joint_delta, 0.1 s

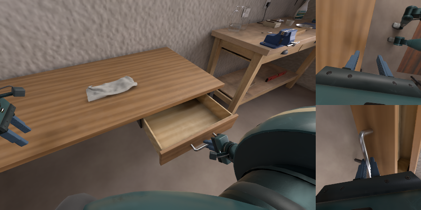R joints -52 41 15 116 -155 22 -71, 302 -417 711, 73 -1 -69, 69 0 73, 12. L joints 87 39 -89 74 -83 87 -55, 546 223 913, -6 -15 -99, -100 0 6, 51. Torso joints 365. Base. Head -29 43. Camera 102 -40 1298, 64 -35 -68, -48 -88 0

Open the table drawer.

R485499503502502491498488 L500500500500500500500500 B500500500 E501500
